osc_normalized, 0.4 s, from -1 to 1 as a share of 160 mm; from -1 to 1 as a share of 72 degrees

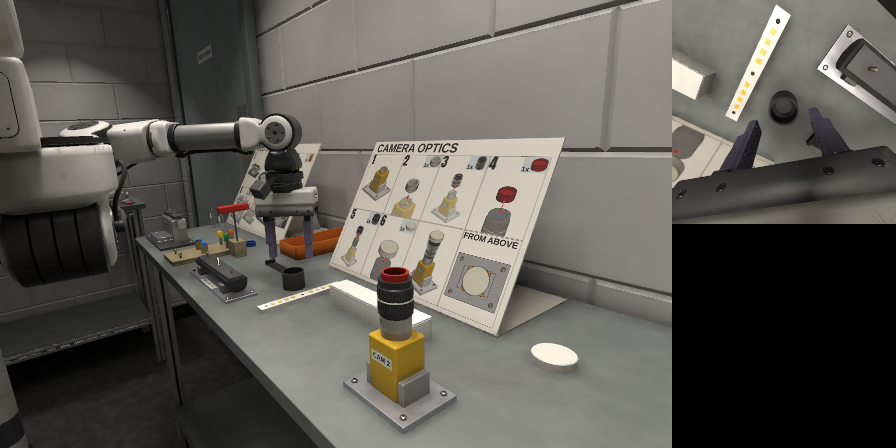R 591 114 73, 0 0 -100, -71 70 0, 60. Base. Camera 249 -555 289, 55 81 -22, 82 -57 -6

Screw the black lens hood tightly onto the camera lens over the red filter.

[-0.001, 0.006, -0.029, 0.000, 0.000, 0.000, -0.09, 0.000, 0.000, 0.000]
